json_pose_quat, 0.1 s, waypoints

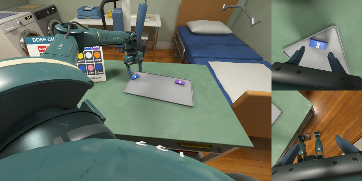R 376 -180 345, 0 0 -100, 0 -100 0, 110. L 491 462 54, -3 -21 -98, 98 -18 1, 71. Base. Head 45 47. Camera 86 56 500, 48 48 -73, 71 -71 0
{"right": {"position": [0.376, -0.180, 0.345], "rotation": [0.000, 1.000, 0.000, 0.000], "gripper": 0.110}, "left": {"position": [0.491, 0.462, 0.054], "rotation": [0.070, 0.764, 0.636, -0.079], "gripper": 0.071}, "base": [0.000, 0.000, 0.000], "head": [0.783, 0.818]}

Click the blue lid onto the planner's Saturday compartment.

{"right": {"position": [0.375, -0.180, 0.345]}, "left": {"position": [0.490, 0.463, 0.054], "rotation": [0.072, 0.764, 0.636, -0.076]}, "base": [-0.001, 0.000, 0.001], "head": [0.780, 0.817]}
